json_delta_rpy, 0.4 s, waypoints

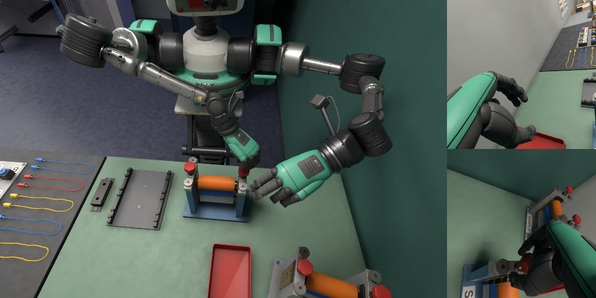R 352 150 259, 1 -1 -100, 51 86 0, 17, tips 14 24 124, 15 69 125, 6 44 74, -10 40 66, -21 39 60. L 522 182 406, -5 -41 -91, -59 75 -30, 38, tips 15 -20 125, 24 -73 125, 6 -74 125, -10 -40 66, -22 -39 60. Base. Camera 775 98 849, -62 -3 -78, -6 100 1

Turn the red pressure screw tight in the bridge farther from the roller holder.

{"right": {"position": {"x": 45.1, "y": 3.4, "z": -1.9}, "rotation": {"roll": 0.1, "pitch": 0.3, "yaw": -0.2}, "grip": 0.16, "thumb": {"thumb_x": 1.0, "thumb_y": 1.1, "thumb_z": -0.5}, "index": {"index_x": 0.6, "index_y": -0.9, "index_z": -0.1}, "middle": {"middle_x": 0.1, "middle_y": 0.2, "middle_z": -0.1}, "little": {"little_x": 0.4, "little_y": -0.1, "little_z": -0.1}}, "left": {"position": {"x": 2.6, "y": -2.0, "z": -1.4}, "rotation": {"roll": 0.1, "pitch": 0.1, "yaw": 0.0}, "thumb": {"thumb_x": 0.2, "thumb_y": 0.0, "thumb_z": 0.0}, "index": {"index_x": -0.1, "index_y": -0.6, "index_z": 0.0}, "middle": {"middle_x": 0.0, "middle_y": 0.1, "middle_z": 0.0}, "ring": {"ring_x": 0.0, "ring_y": 0.0, "ring_z": 0.1}, "little": {"little_x": 0.2, "little_y": 0.2, "little_z": 0.1}}, "base": {"forward": -0.1, "left": 0.4, "turn_left": 0.0}}
